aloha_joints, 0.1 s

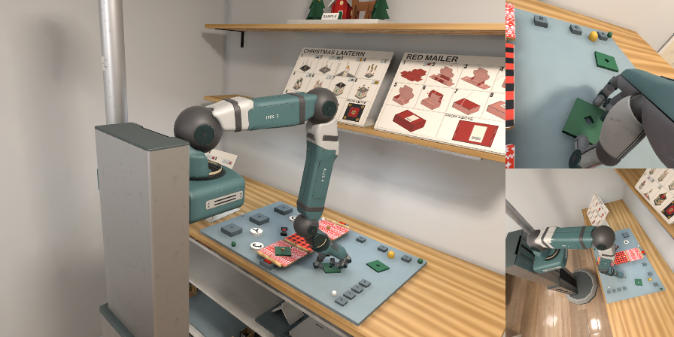R joints 22 75 112 -46 26, 504 -145 891, 19 21 -96, 74 -67 0, 31, tips 14 15 108, 16 79 108, 7 44 66. Torso joints 905. Base. Camera -484 -718 1582, 68 66 -30, 71 -70 5
[0.375, 1.301, 1.952, -0.811, 0.452, 0.33, 0.014, 0.015, 0.108, 0.016, 0.079, 0.108, 0.007, 0.044, 0.066, 0.905, 0.000, 0.000, 0.000]

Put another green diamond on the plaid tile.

[0.384, 1.343, 1.958, -0.914, 0.640, 0.29, 0.017, 0.018, 0.110, 0.016, 0.075, 0.107, 0.007, 0.044, 0.066, 0.904, 0.000, 0.000, 0.000]
